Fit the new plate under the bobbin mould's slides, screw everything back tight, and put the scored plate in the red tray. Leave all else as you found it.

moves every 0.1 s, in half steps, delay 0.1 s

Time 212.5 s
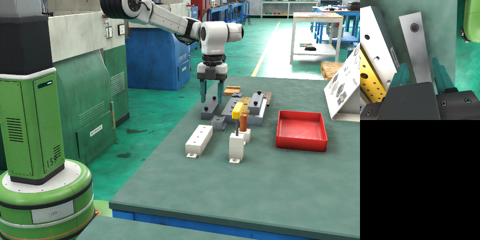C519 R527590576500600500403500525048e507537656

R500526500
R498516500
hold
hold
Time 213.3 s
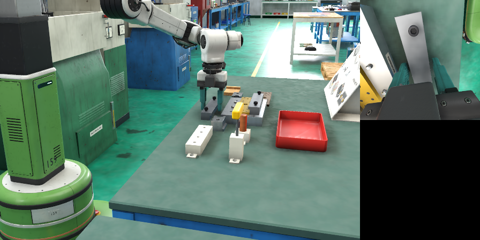C519 R527597576500600500403500525048e506540656

R500500500500500500460
R500498500500500500464
hold
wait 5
R500488500
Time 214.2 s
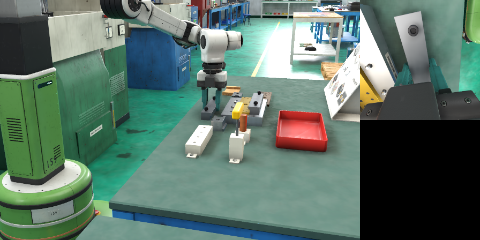C519 R527597576500600500403500525035e506540656

R500478500
R500460498
R500450498
R498440500
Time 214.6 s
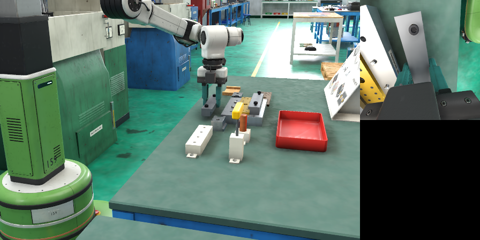C519 R527592576500600500403500525035e507538656

R498442502
R500464500
R500486500
hold
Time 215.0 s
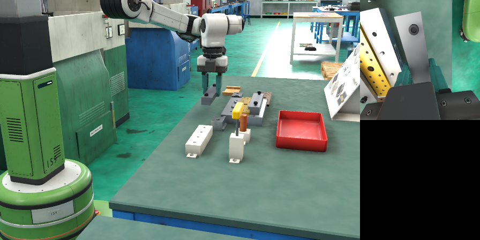C519 R527584576500600500403500525035e509534656

hold
R500492500
R502492498
R516492496
R532490493
R548488489
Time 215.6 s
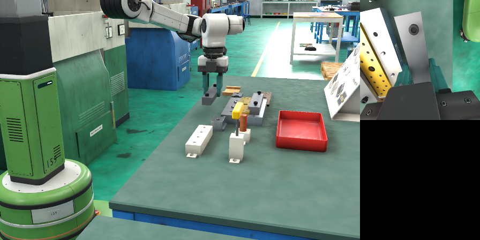C519 R527584576500600500403500525035e509533656

R560488487e530484477
R564490485e530486477
R558494487e526490478
R538504491e516498484
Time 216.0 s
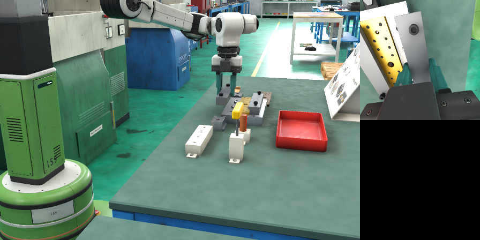C519 R540583573499600500403499525035e515531651

R520510496e506504492
R508508498e500504500
R502502498
hold
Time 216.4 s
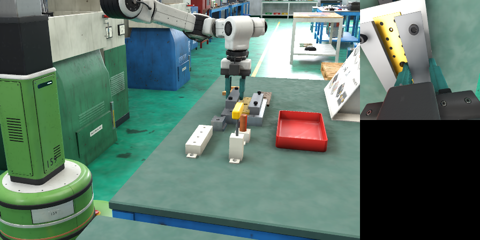C519 R546586572500600500403500525035e517532649

hold
hold
R500492502
R500494502
R500498502
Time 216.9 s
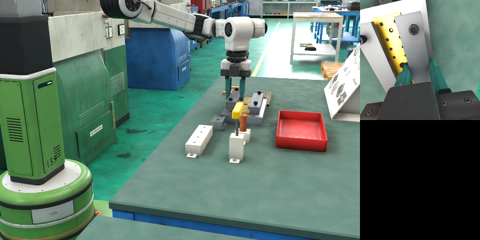C519 R546587572500600500403500525035e517532649

R498504500
R500506500
R500506500
R500506502
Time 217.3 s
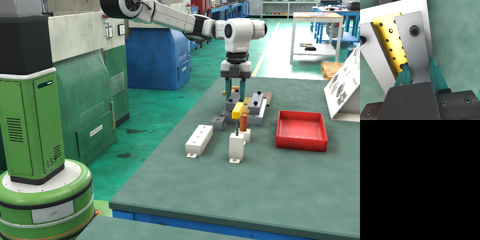C519 R546588571500600500403500525035e517533649

hold
hold
R500500502500500500514
R500500502500500500513
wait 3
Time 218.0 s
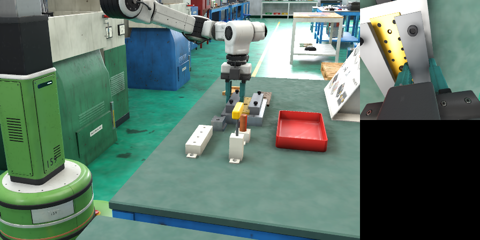C519 R546590571500600500403500525035e517534648

hold
hold
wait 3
R498476500
R498452498
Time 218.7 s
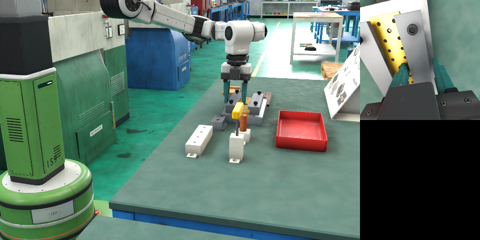C519 R546590572500600500403500525048e516534649

R500428488e522458492
R500418470500500500486e534452481
R499428442e551458453
R497450414e563452431
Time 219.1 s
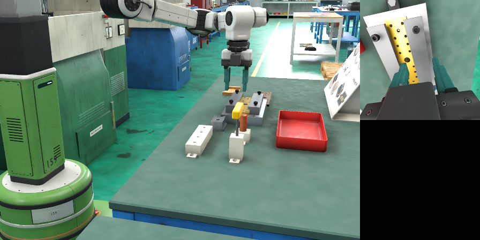C519 R546576569500600500403500525048e521526647

R498476396e565454417
R498494392e558474409
R498504390e550494401
R498506390e544500395
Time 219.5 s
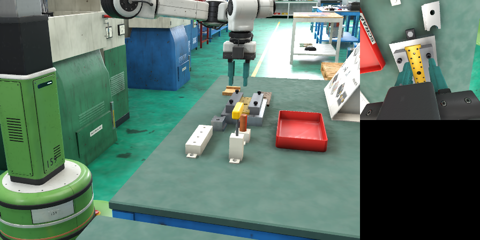C519 R546569551500600500403500525034e534518629

R498508390e536502395
R500506390
R500508396
R498514408
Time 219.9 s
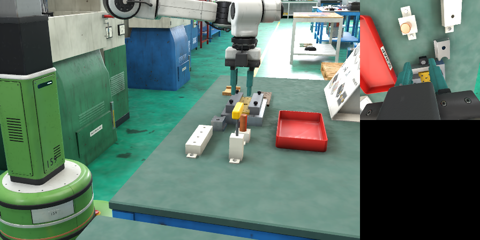C519 R545571524499600500403499525034e542518606

R499526438
R498534470
R500526490
hold
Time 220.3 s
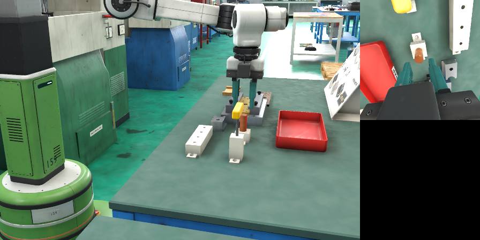C519 R545576510499600500403499525034e543522593

hold
hold
hold
R500510502e500498502
R500522502
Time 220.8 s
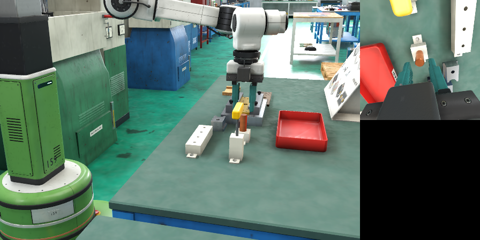C519 R545577510500600500403500525034e543522592

R502526500
R500526500
R500526500
R500524500
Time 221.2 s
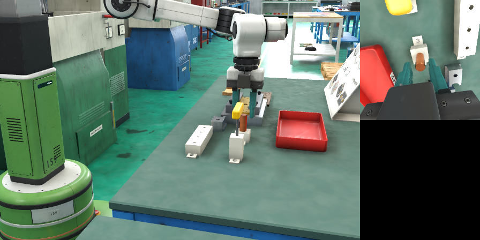C519 R545582510500600500403500525034e542524593

R500514500
hold
hold
R500498500500500500466
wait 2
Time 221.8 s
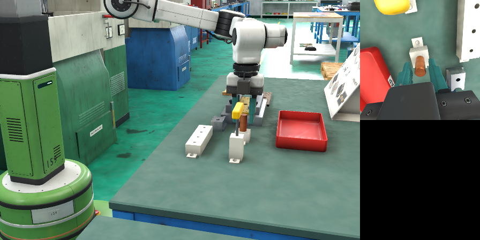C519 R545586510500600500403500525034e542526593

hold
hold
hold
hold
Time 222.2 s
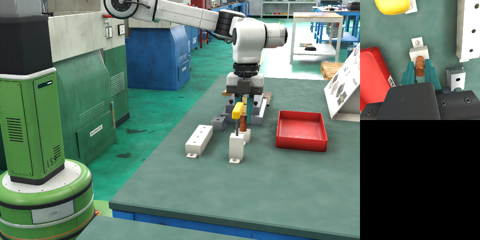C519 R545586510500600500403500525020e542526593

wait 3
R498490500
R498480500
R500470500
R500462500
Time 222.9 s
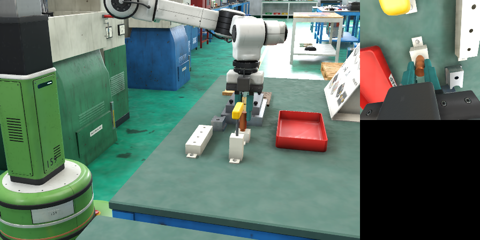C519 R545583510500600500403500525019e542525593

R500458500
R500460500e504476500
R498476500e504480500
hold
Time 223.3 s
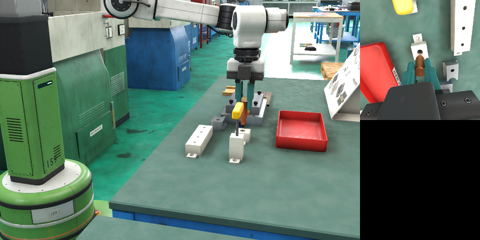C519 R545576510500600500403500525019e543521593

hold
hold
R504496522
R507494546
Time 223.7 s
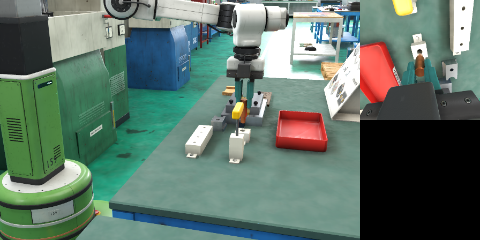C519 R545575510500600500403500525019e543520593

R511492570
R513492584
R516490596e480494592
R516490602e474490596
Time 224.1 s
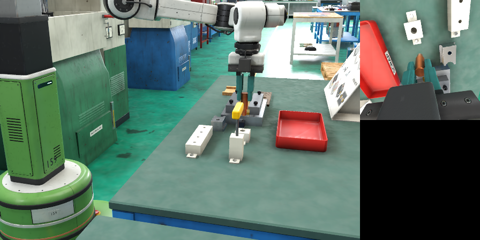C519 R548574526500600500403500525019e541521606

R516488606e468492595
R514490606e462494593
R516488604e459492589
R516490602e455494583
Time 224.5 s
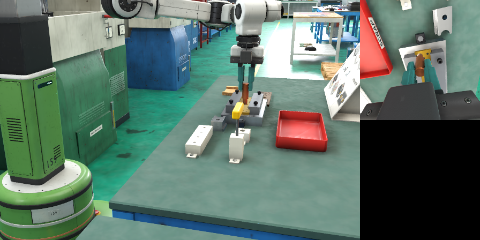C519 R551572546500600500403500525019e535519627

R514502594e453498577
R513514580
R507526552
R504530522
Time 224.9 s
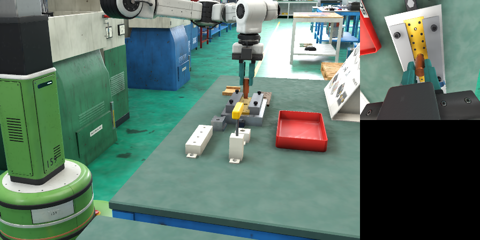C519 R555573568500600500403500525019e525519643

R502522506
R500512502
hold
hold
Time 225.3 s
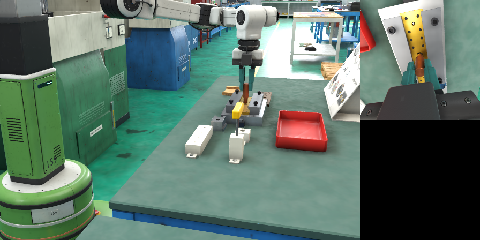C519 R555578569500600500403500525019e523522645

R500498500
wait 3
R500500498
R500506498
R500514500
R500516500
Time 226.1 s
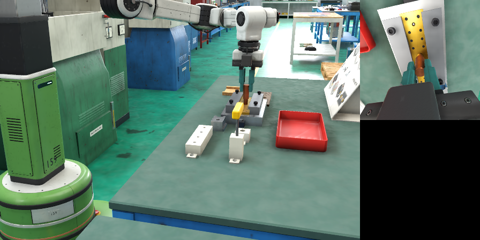C519 R555578569500600500403500525019e523522645

R500516500
R500516500
R500516500
hold
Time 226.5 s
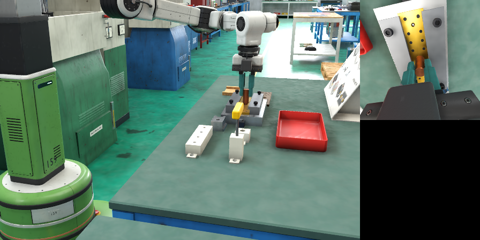C519 R555583569500600500403500525019e523525645

hold
R500500500
hold
R500500500500500500515
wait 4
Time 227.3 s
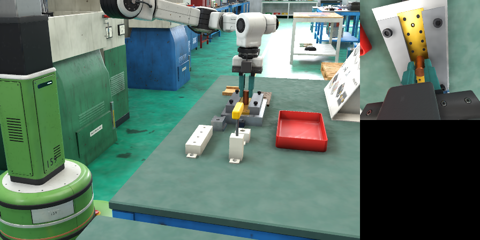C519 R555583569500600500403500525019e523525645

hold
hold
hold
R498478500
R498452502
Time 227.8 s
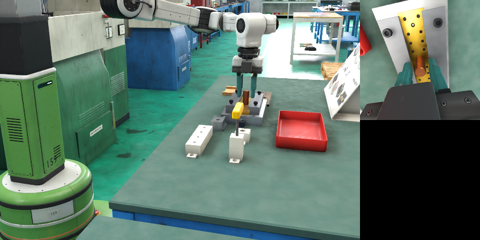C519 R555584569500600500403500525034e522525645

R500430510e502456510
R500422524500500500515e494464516
R497442556e469480539
R495476586e447494557
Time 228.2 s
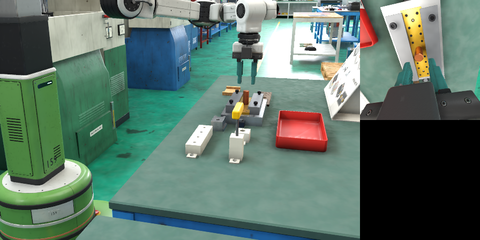C519 R555570572500600500403500525034e522519647

R494510598
R494532598
R494544598
R494546596
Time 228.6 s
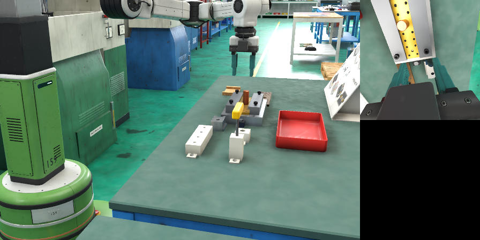C519 R554570591500600500403500525049e509520660

R495554582e437520535
R497560564
R497558538
R498548518
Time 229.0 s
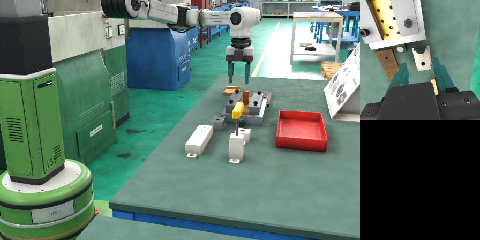C519 R553582609500600500403500525049e496525668

R500526504
hold
hold
hold
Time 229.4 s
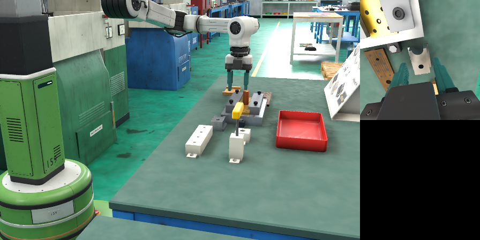C519 R553589611500600500403500525049e494529668

R500510500
R498522500
R498526500
R500524500
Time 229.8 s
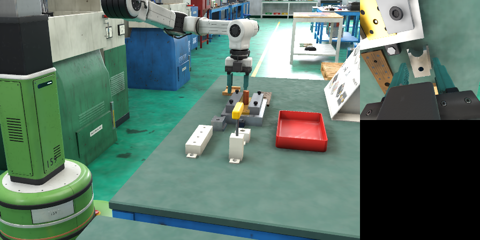C519 R553592611500600500403500525049e493530668

R500514500
hold
hold
R500500500500502500460
R500500500500502500460
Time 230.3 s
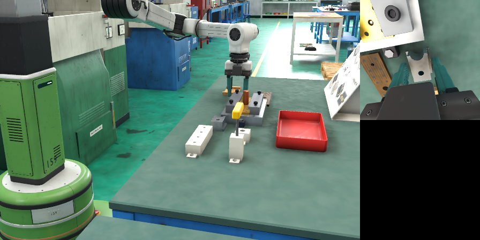C519 R553594611500600500403500525049e493532668

R500500500500500500460
hold
hold
R500498500500500500461
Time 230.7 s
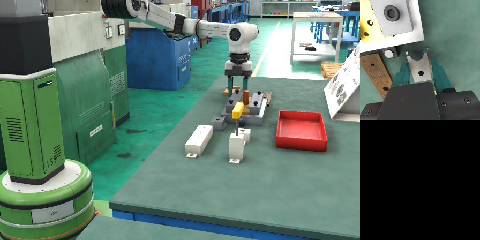C519 R553594611500600500403500526044e493532668

hold
hold
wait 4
R500488500
R500478500
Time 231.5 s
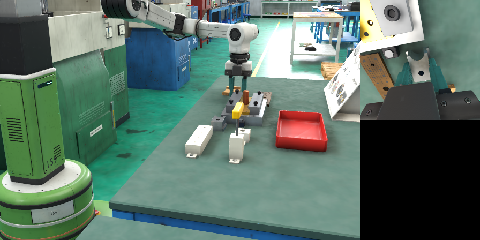C519 R553594611500600500403500526035e493532667

R500464500
R500454500
R500450500
R498456498e506474504
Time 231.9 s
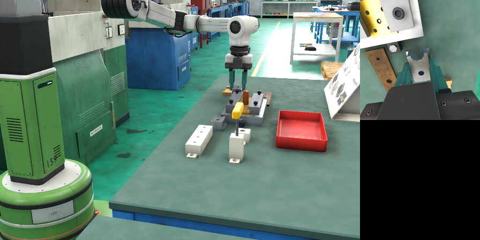C519 R553587611500600500403500525035e493529668

R498472498e504480504
R500488500
hold
hold
R506480492500498500500
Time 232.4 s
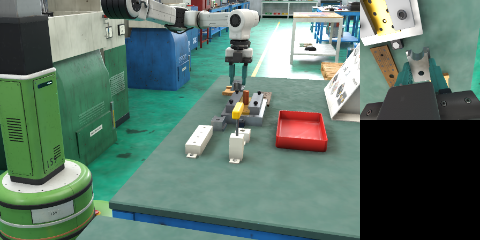C519 R553582611500600500403500526035e494526669

R514462482500496500500
R529450464500494500500
R539456451500492500500
R535496453502490500500
